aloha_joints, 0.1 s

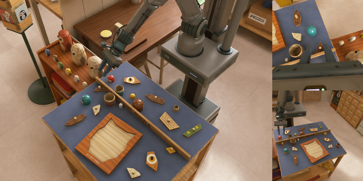R joints -6 28 -32 128 -55 -22 -126, 560 -171 141, 62 -13 -77, -21 -98 -1, 34. Torso joints 524. Camera 1076 624 1144, -43 -45 -78, -73 68 1
[-0.099, 0.484, -0.554, 2.232, -0.966, -0.387, -2.192, 0.31, 0.524]

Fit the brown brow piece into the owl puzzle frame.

[0.068, 0.532, -0.379, 2.117, -1.439, -0.292, -1.802, 0.31, 0.524]
